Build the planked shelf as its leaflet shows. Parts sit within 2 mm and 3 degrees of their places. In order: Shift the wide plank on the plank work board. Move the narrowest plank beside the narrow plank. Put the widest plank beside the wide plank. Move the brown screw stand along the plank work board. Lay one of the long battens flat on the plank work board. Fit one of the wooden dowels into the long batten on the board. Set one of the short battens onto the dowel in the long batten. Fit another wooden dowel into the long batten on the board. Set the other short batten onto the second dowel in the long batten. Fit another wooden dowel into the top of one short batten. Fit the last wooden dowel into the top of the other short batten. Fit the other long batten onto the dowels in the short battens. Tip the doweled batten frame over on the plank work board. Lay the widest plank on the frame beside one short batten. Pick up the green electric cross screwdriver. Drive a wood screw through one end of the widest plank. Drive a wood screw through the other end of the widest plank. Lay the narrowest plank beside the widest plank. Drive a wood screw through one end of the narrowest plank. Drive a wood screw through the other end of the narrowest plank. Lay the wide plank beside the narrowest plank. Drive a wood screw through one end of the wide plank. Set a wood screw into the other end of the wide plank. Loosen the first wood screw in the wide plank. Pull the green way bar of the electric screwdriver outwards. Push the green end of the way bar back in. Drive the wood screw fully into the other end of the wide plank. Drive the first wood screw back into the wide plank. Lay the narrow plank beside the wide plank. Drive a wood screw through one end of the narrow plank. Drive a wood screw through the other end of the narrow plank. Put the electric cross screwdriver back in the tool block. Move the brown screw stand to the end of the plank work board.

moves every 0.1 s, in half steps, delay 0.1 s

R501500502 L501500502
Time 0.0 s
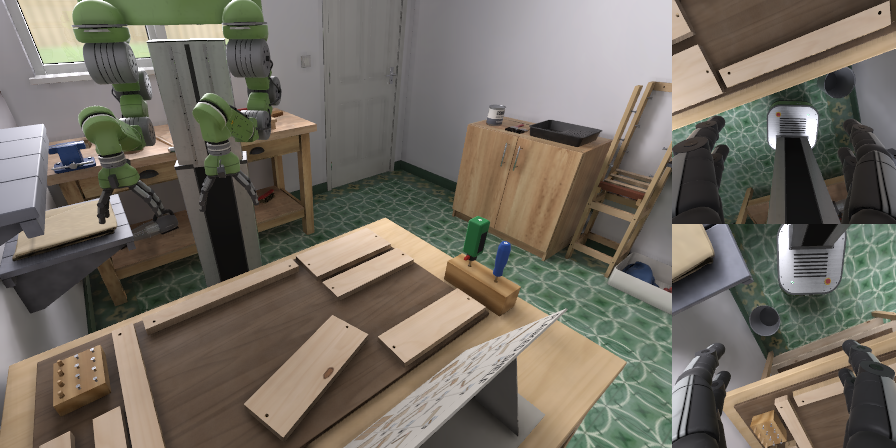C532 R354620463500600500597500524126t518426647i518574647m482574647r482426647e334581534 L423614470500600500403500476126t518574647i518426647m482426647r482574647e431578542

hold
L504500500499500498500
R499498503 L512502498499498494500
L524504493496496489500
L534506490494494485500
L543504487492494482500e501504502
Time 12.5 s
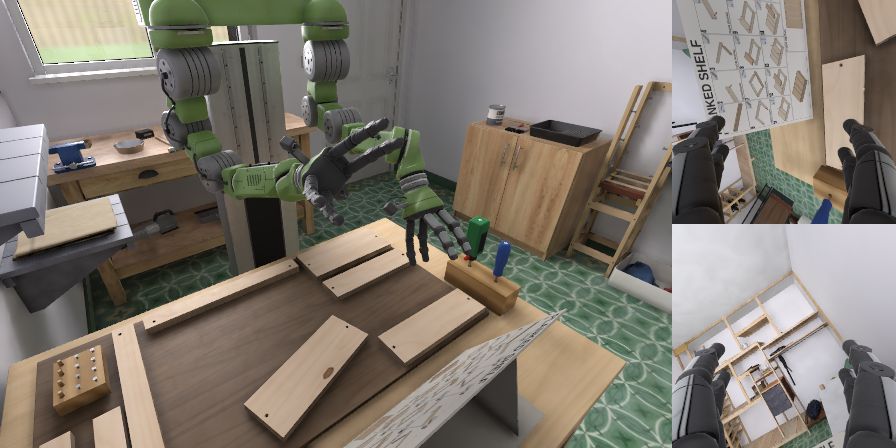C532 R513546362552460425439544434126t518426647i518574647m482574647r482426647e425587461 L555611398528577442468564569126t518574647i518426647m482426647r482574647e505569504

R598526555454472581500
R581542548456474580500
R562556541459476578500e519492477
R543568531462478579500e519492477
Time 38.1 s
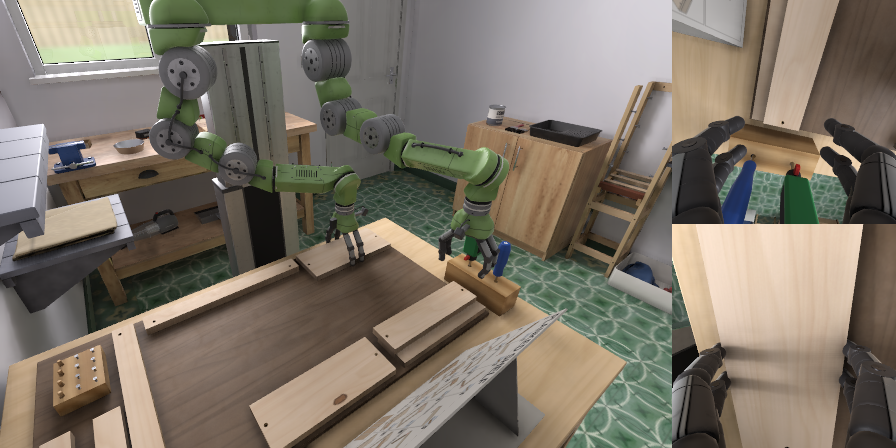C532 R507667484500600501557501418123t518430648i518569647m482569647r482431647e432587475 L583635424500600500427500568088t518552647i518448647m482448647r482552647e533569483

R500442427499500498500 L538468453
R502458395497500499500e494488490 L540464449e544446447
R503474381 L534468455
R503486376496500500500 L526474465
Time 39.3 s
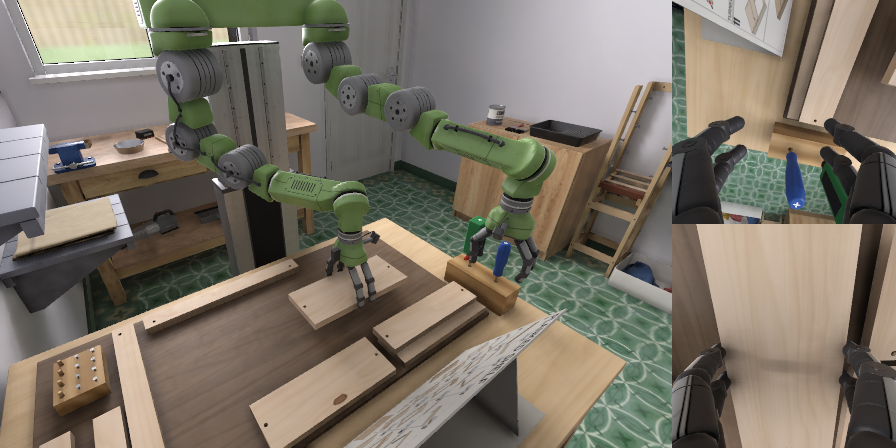C532 R509653420501600499557499418123t518430648i518569647m482569647r482431647e441582457 L596625409500600500427500568088t518552647i518448647m482448647r482552647e546549468

R482492375
R475492376500500500500
R469494377
R466496379500500500500
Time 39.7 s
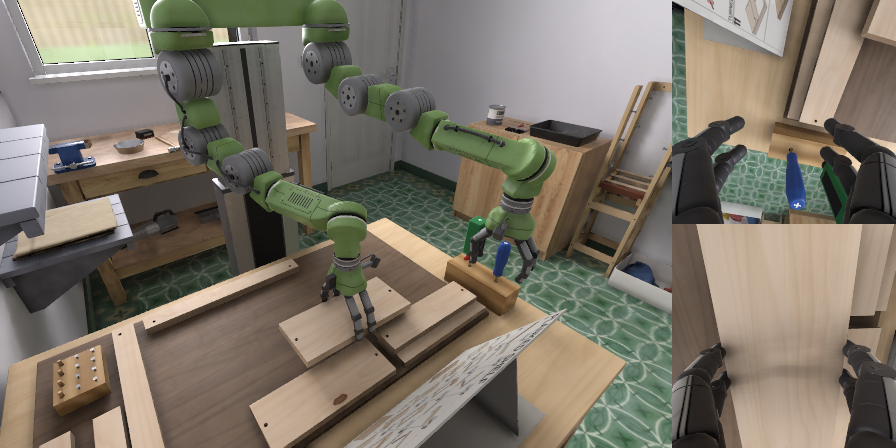C532 R506653394500600499557499418123t518430648i518569647m482569647r482431647e447580444 L596625409500600500427500568088t518552647i518448647m482448647r482552647e546549468

R462500381500500500500
R461504387
R461510400500502500500
R471524429
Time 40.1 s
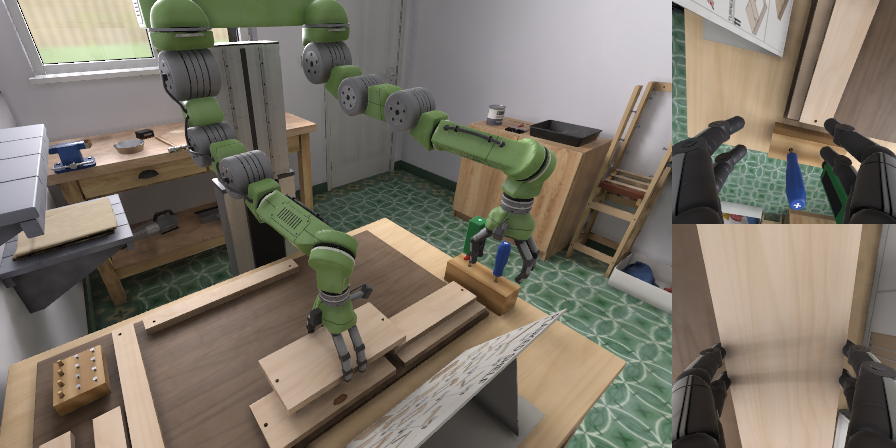C532 R499654370500600501557501418123t518430648i518569647m482569647r482431647e450575428 L596625409500600500427500568088t518552647i518448647m482448647r482552647e546549468

R484536461500500500500
R493538488
R497526499
R498514504
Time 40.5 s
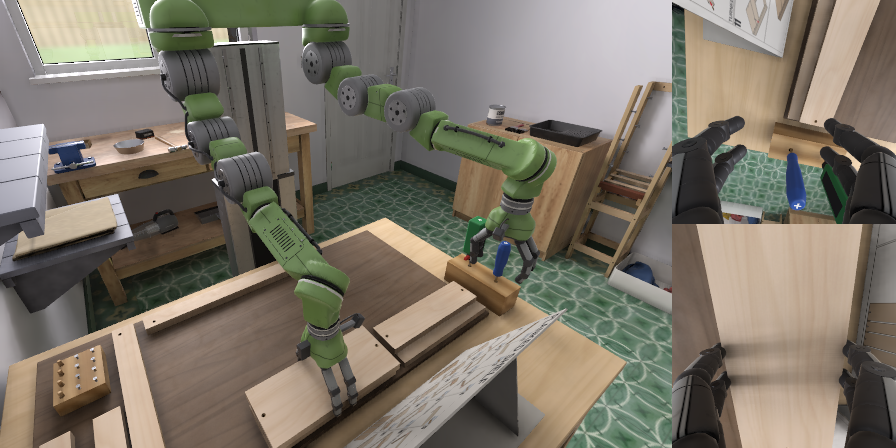C532 R495661359500600502557502418123t518430648i518569647m482569647r482431647e452573418 L596625409501600500427500568088t518552647i518448647m482448647r482552647e546549468

hold
hold
hold
hold
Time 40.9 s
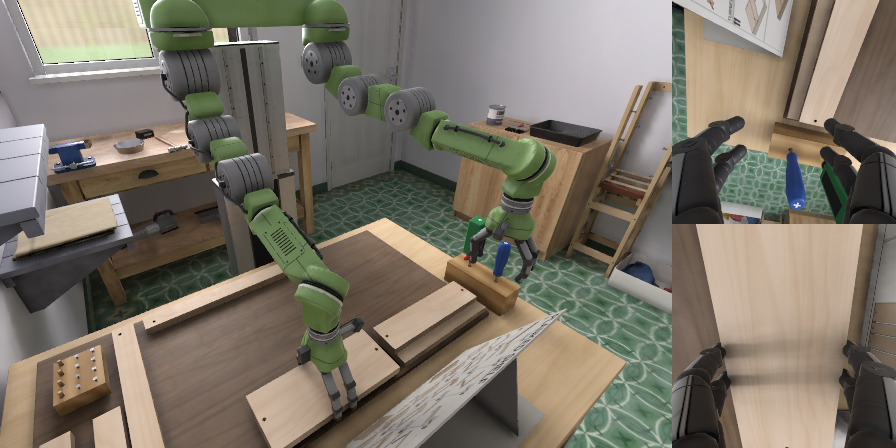C532 R495663359500600501557501418123t518430648i518569647m482569647r482431647e452573418 L596625409500600500427500568088t518552647i518448647m482448647r482552647e546549468

hold
hold
hold
hold
